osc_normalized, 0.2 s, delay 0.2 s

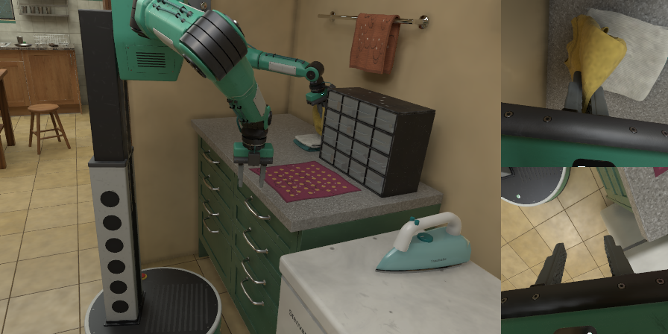R 345 -319 1011, 0 9 -100, 100 -4 -1, 51. L 748 307 1059, 34 10 -94, -90 -27 -35, 7. Base. Camera 201 -1350 1485, 12 92 -38, 99 -12 5

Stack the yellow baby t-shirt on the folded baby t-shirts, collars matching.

[0.000, 0.000, 0.000, 0.000, 0.000, 0.000, 0.08, -0.059, -0.018, -0.021, 0.025, -0.088, 0.000, 0.91, 0.000, 0.000, 0.000]
